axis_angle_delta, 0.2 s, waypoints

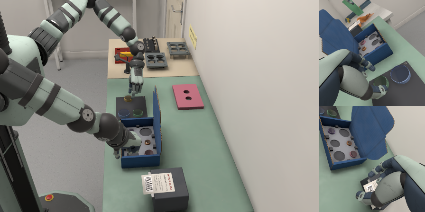R 487 -156 187, -20 5 -98, 67 73 -10, 22, tips 13 15 104, 13 63 105, 6 37 63, -9 34 55. L 409 275 96, -19 -18 -96, -42 90 -8, 23, tips 13 -15 105, 13 -64 105, 5 -37 62, -9 -34 56. Base. Camera 666 -789 878, -10 78 -61, 99 15 3

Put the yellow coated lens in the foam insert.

right position: 0.0 0.0 0.0; gripper: 2.2; index: 0.0 -0.1 0.0; middle: 0.0 0.0 0.0; ring: 0.0 0.0 0.0
left position: -2.1 5.1 -0.9; rotation: -0.07 0.77 0.63 9.5; gripper: 2.3; thumb: 0.0 0.0 0.0; index: 0.0 0.0 0.0; middle: 0.0 0.0 0.0; ring: 0.0 0.0 0.0
base: 0.0 0.0 0.0
